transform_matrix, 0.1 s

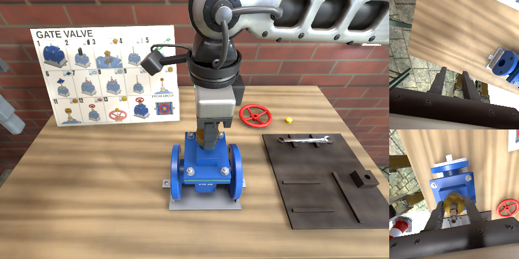R 344 -25 207, 0 0 -100, 100 4 0, 41. L 300 284 274, 0 0 -100, 17 -99 0, 33. Base. Head 0 49. Camera 118 0 473, 66 0 -75, 0 -100 0
right matrix: -0.039 0.999 -0.001 0.344 0.999 0.039 0.000 -0.025 0.000 -0.001 -1.000 0.207; gripper: 0.041
left matrix: 0.985 0.172 0.002 0.300 0.172 -0.985 0.003 0.284 0.003 -0.003 -1.000 0.274; gripper: 0.033
base: 0.000 0.000 0.000
head: 0.000 0.849

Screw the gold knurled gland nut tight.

right matrix: 0.434 0.901 -0.001 0.344 0.901 -0.434 0.000 -0.024 0.000 -0.001 -1.000 0.207; gripper: 0.038
left matrix: 0.985 0.172 0.002 0.300 0.172 -0.985 0.003 0.284 0.002 -0.003 -1.000 0.274
